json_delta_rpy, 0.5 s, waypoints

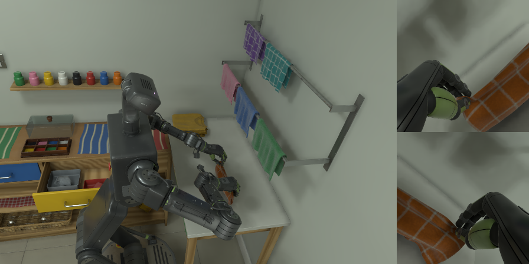R 486 -67 291, 40 3 -92, 91 6 40, 0, tips 16 46 123, 21 60 126, 4 59 125, -12 52 121, -27 55 109. L 503 139 285, 38 -11 -92, -89 23 -39, 0, tips 14 -43 123, 21 -56 126, 4 -57 125, -12 -57 121, -27 -52 109. Base. Camera -48 -923 1383, 28 75 -60, 95 -28 10

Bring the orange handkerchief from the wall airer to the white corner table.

{"right": {"position": {"x": -82.6, "y": 7.7, "z": -70.2}, "rotation": {"roll": 0.4, "pitch": -11.0, "yaw": 0.0}, "thumb": {"thumb_x": 1.9, "thumb_y": 17.0, "thumb_z": -8.0}, "index": {"index_x": -0.6, "index_y": -11.9, "index_z": -4.1}, "middle": {"middle_x": 0.3, "middle_y": -5.4, "middle_z": -2.2}, "ring": {"ring_x": 0.0, "ring_y": -0.1, "ring_z": 0.0}, "little": {"little_x": 0.1, "little_y": 0.0, "little_z": 0.0}}, "left": {"position": {"x": -83.6, "y": 7.1, "z": -70.1}, "rotation": {"roll": -2.9, "pitch": -10.6, "yaw": 0.2}, "thumb": {"thumb_x": 1.3, "thumb_y": -5.5, "thumb_z": -2.1}, "index": {"index_x": -0.8, "index_y": 7.9, "index_z": -2.9}, "middle": {"middle_x": 0.9, "middle_y": 1.2, "middle_z": -0.7}, "ring": {"ring_x": 0.0, "ring_y": 0.5, "ring_z": -0.6}, "little": {"little_x": -0.1, "little_y": -0.4, "little_z": 0.0}}}
